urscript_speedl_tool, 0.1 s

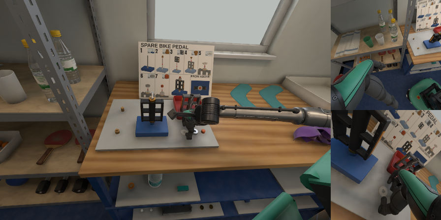R 114 430 396, -1 100 -1, -10 1 99, 26, tips 16 18 106, 16 75 108, 6 44 74, -10 40 66, -21 39 59. L -463 79 47, 40 91 -14, 33 -29 -90, 96, tips 15 12 123, 21 -106 124, 4 -106 125, -13 -107 122, -28 -104 102. Base. Head -28 32. Camera 1288, 4 63 78, 100 -7 0

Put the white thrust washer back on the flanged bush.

speedl(in_tool([-0.001, 0.003, 0.027, 0.00, 0.00, 0.00]), a=5) # right
rq_move(186) # right
set_thumb([0.000, 0.000, 0.000]) # right
set_index([0.000, 0.000, 0.000]) # right
set_middle([0.000, 0.000, 0.000]) # right
set_ring([0.000, 0.000, 0.000]) # right
set_little([0.000, 0.000, 0.000]) # right
speedl(in_tool([0.000, 0.000, 0.000, 0.00, 0.00, 0.00]), a=5) # left
rq_move(0) # left
set_thumb([0.000, 0.000, 0.000]) # left
set_index([0.000, 0.000, 0.000]) # left
set_middle([0.000, 0.000, 0.000]) # left
set_ring([0.000, 0.000, 0.000]) # left
set_little([0.000, 0.000, 0.000]) # left
set_base([0.000, 0.000, 0.00])
set_head([0.00, 0.00])
